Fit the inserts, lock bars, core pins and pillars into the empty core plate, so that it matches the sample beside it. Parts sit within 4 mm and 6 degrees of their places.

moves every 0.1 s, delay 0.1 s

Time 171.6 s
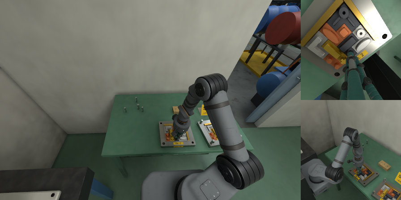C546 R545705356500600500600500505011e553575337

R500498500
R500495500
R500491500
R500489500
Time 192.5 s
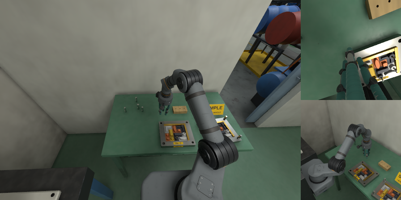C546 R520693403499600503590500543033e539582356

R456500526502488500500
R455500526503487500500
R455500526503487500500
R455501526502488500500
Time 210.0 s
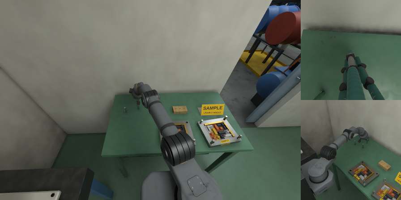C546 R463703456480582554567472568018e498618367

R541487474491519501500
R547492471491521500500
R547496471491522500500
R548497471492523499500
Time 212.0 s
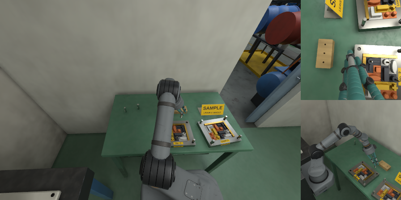C546 R564690398551585513565471430018e517588346

R518515490502508496500
R508514495
R502510498
R500505500
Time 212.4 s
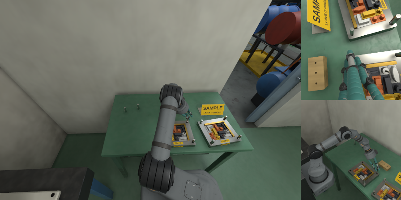C546 R573696392558581508552470420018e520594346

hold
hold
hold
R501501500
R501503500
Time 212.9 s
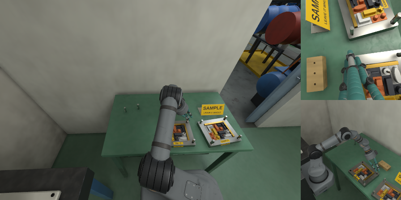C546 R573697393558581508553470420018e520595346

R501505500
R500505500
R500505500
R500505500
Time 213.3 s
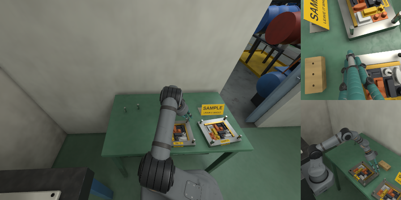C546 R573699393558581508552470420018e521597346

R500505500
R500505500
R500505500
R500505500
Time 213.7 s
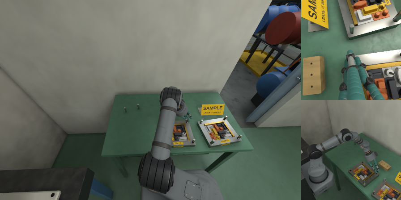C546 R573702393558581508553470420018e521599347

R500505500
R500505500
R499504500
hold
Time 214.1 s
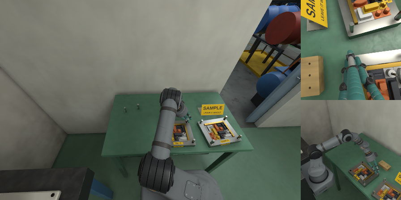C546 R573704393558581508553470420018e521601347

hold
hold
R500500500500500500510
R500500500500500500506
hold
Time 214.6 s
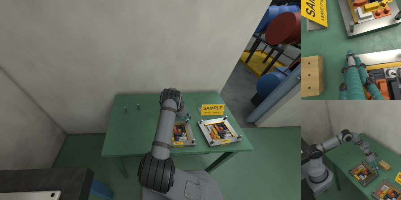C546 R573704393558581508553470420020e521601347

hold
R500497500
R500492500
R500486500
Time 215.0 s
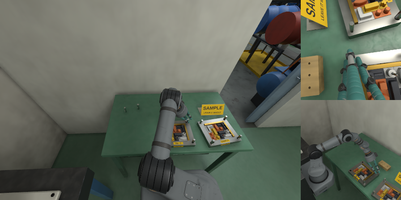C546 R573704393558581508553470420024e521601347

R500482499
R501483499
R501491500
R500498500
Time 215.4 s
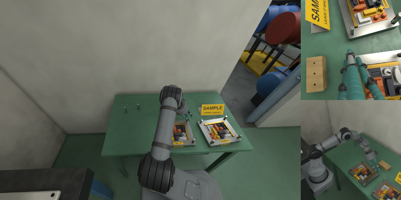C546 R573697393558581508553471420025e521595346

hold
hold
R499491500500500500509
R496484502499498500500
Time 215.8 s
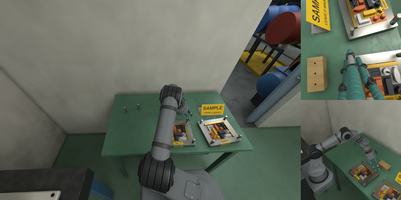C546 R573696393558581508553470420024e521595346

R480485509495491503500
R463491515491484506500
R453496520490480507500
R450500522490478507500
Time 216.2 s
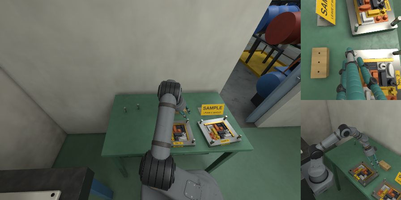C546 R564690396553584510564468430034e517588346

R449501522490476508500
R448501522490476508500
R449502522492476508500
R447502523493474508500
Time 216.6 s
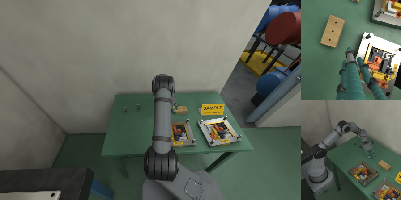C546 R542690405540591512586467462034e511585351

R448502522494474508500
R448501522495474507500
R448502522496474507500
R447502522497474507500
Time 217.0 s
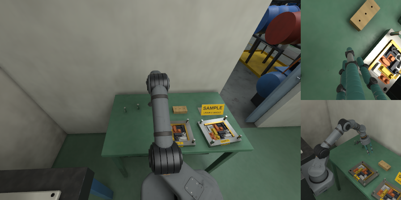C546 R519690415526595516596474502034e505585356

R448501523498473507500
R448501523499473507500
R448501523500473507500
R448502522501474506500
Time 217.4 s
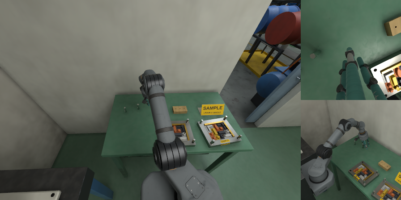C546 R496691424510598519590483541034e501590360

R449505522503474506500
R452509521503476505500
R465515516503482504500
R479519510502489503500
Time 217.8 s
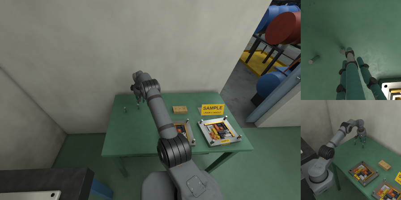C546 R474693433496598522569487571034e497603364

R492513506
R498507503501499502500
hold
hold
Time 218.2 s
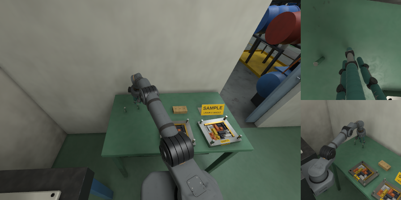C546 R468698435491597523562488578034e496612366

hold
hold
R499509500
R499518501
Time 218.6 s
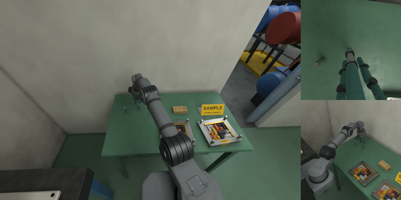C546 R468699436490597523562488578034e497612366

R500521501
R500517501
R500509500
R500504500
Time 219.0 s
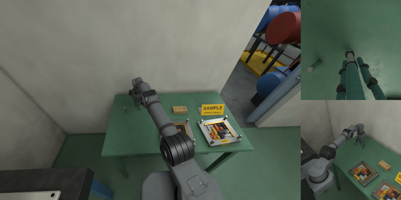C546 R468707436490597523562488578034e497619366

hold
hold
hold
hold
R500500500500500499475
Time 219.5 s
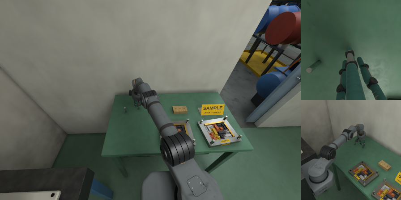C546 R468707436490597523562488578034e497620366

hold
hold
hold
hold
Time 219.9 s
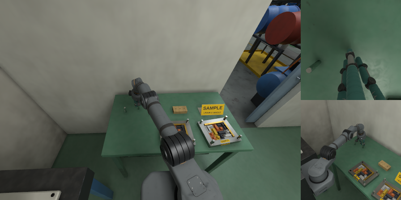C546 R468708436491597523562487578025e497621366

hold
hold
hold
hold
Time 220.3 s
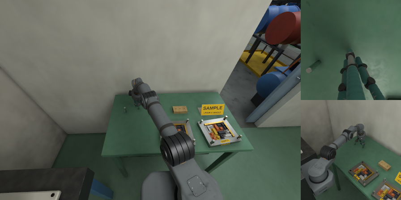C546 R468708436491597523562487578024e497621366

hold
R500495500
R501489499
R505482492499505501500
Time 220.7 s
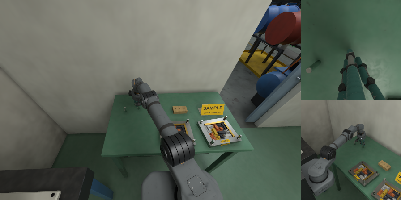C546 R468707436491597523562487578024e497620366

R510477482497512501500e496452492
R518479469496521501500e494449485
R524486458494528501500
R527491453493531500500
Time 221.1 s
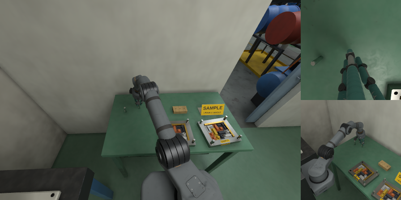C546 R473699429493597522575491565024e495601362

R529493452493532499500
R529495451494533499500
R529495451494534499500
R529495451495534498500
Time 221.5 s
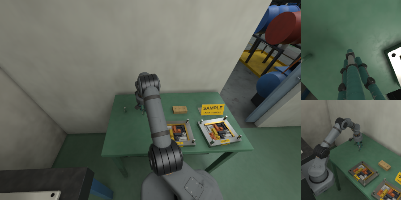C546 R485695408500599516597496523024e496584352

R529495452496534497500
R529495452496534497500
R529495453497534497500
R529495452498534496500
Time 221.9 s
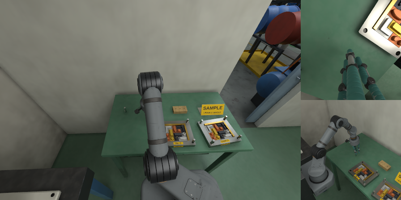C546 R498693388508599509596495473024e498575343

R529495453498534495500
R529495452499534494500
R529496453500533494500e505493474
R528498454501533494500
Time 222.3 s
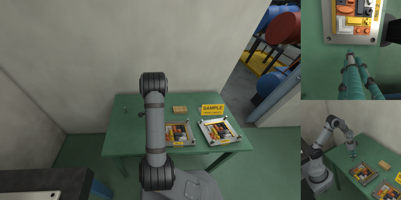C546 R511691367516599502569490429024e501569332

R527502455501532493500
R521509467500523494500
R513515481500514496500
R506515491500507498500
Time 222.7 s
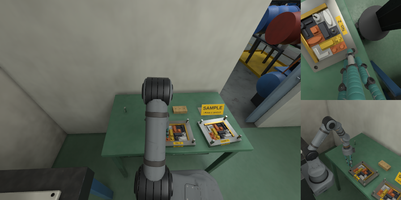C546 R522692349522597496532488406024e504569324

R502511498500502499500
R500505500
hold
hold
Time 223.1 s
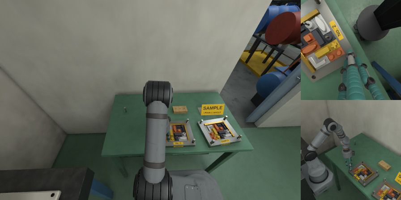C546 R523697346524597494526487404024e504573325

R500500500
hold
R500502501
R500504501
R500505501
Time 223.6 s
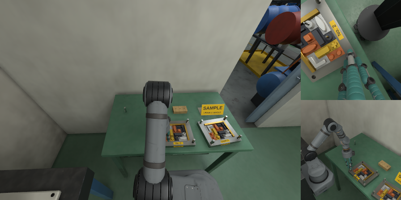C546 R523698346524597494526488404024e504573325

R500505500
R500505500
R500504500
R500505500
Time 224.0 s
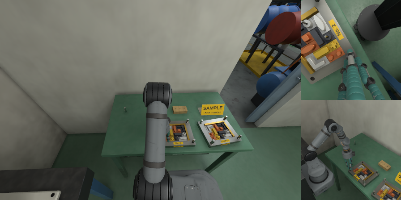C546 R523700347524597494526487404024e504575326

R500505500
R500505500
R500505500
R500505499
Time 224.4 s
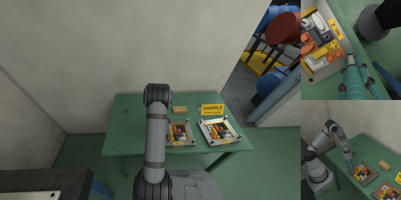C546 R523702347524597494526488404024e504577327

R500504500
R500502500
hold
hold
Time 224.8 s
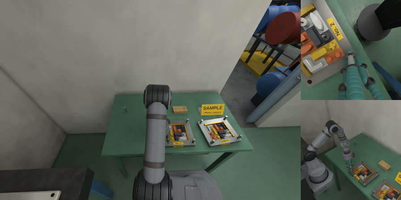C546 R523704347524597494526488404024e504579327

R500500500500500500510
R500500500500500500506
hold
hold
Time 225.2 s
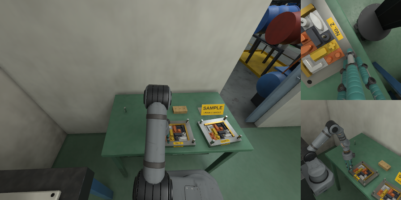C546 R523704347524597494526488404030e504579327

hold
R500496500
R500490500
R500485500
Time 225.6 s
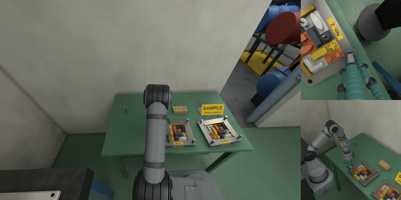C546 R523703347524597494526488404030e504578327

R500481500
R500485500
hold
R500499500
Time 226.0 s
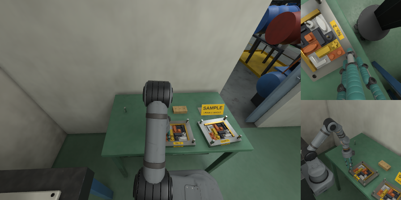C546 R523696347524597494526488404030e504572324

hold
hold
R499497501500499500500
R497490503500497501500
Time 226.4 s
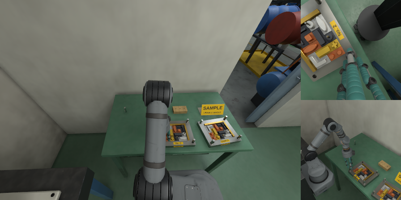C546 R523696347524597494526488404030e504572324

R489487511499491502500
R478487521498483504500
R470491529498476505500
R465496535498471506500
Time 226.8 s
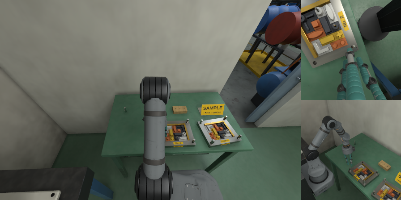C546 R516691353521598497545488411030e502568325

R463500536499470506500
R464501536500470506500
R463501536500469505500
R463501536501470505500
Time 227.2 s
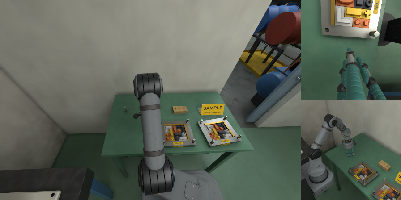C546 R500690369514599503580490441030e496569331

R463502536502470505500
R463501537502469505500
R463501536503469504500
R462501537504469503500
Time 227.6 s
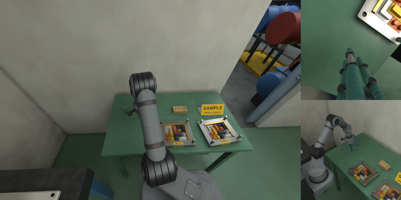C546 R484690384506599509599496483030e491573338

R462501537504469502500
R463501537505469502500
R463502537506469502500
R463501536506470502500
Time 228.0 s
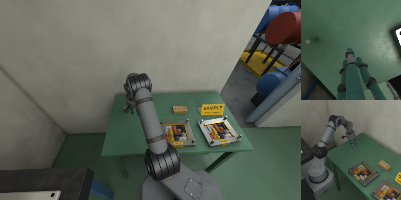C546 R467691400498599515595497530030e486580345

R462501537507470501500
R462501538508469500500
R463504536508470500500
R465508535508472500500
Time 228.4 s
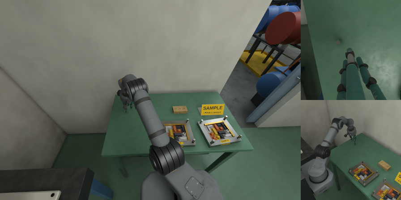C546 R450691416490597522572492569030e483591352

R473513528507478500500
R483517518505487500500
R491515510503493501500
R497509504
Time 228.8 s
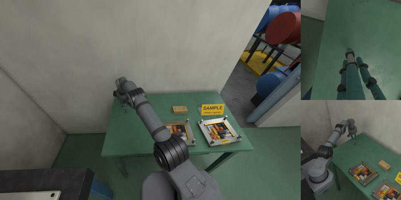C546 R440697425485596525550485586030e481609357

hold
hold
R499500501
hold
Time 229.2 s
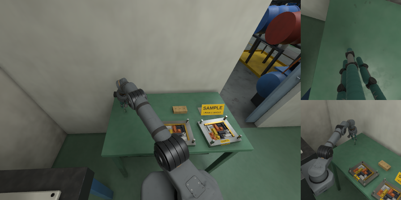C546 R440698426483595526549485586030e481612358

hold
R500506501
R500515501501500499500
R500520501
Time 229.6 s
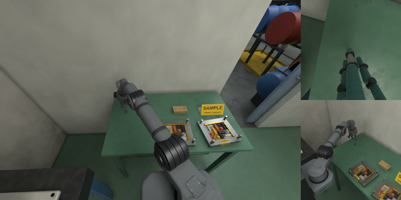C546 R440700426484595526549485586030e481613358

R498518501
R500512500
R500506500
R500502500
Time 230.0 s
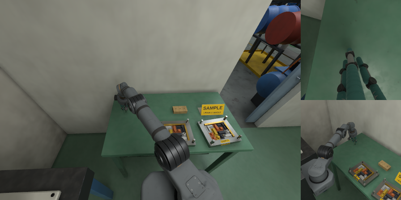C546 R440707426484595527549484586030e481620358

R500501500
hold
hold
R500500500500500500477
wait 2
